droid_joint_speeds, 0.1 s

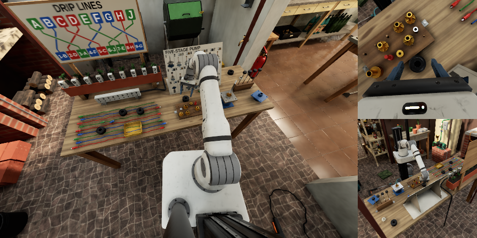R joints -1 67 62 11 77 18, 661 53 69, -43 17 -89, 37 93 0, 74. Torso joints 532. Base. Camera -8 147 788, 52 -3 -85, -5 -100 0

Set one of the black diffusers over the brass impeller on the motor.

[-0.10, 0.07, -0.15, -0.27, 0.15, -0.47, 0.33, 0.000, 0.000, 0.000, 0.00]
